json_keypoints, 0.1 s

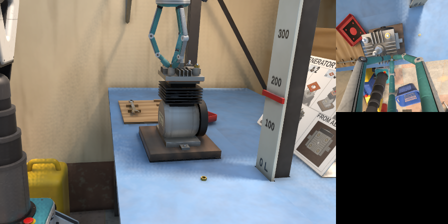R 556 -235 1011, 4 5 -100, -56 -83 -7, 8, tips 0 -11 198, 9 5 199, -9 5 199. Camera 443 -1052 1121, 13 95 -29, 99 -12 5
{"arm": {"points": [551.0, -241.1, 1130.3, 564.1, -223.3, 1011.5, 548.4, -246.6, 1009.6], "thumb": [0.0, -10.6, 198.4], "index": [9.2, 4.9, 198.8], "middle": [-9.2, 5.1, 198.6]}}

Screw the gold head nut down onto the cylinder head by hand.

{"arm": {"points": [550.6, -240.8, 1130.1, 565.1, -231.2, 1011.0, 546.0, -237.0, 1009.9], "thumb": [0.0, -1.4, 194.8], "index": [-5.2, -1.7, 193.3], "middle": [4.4, -3.3, 192.8]}}
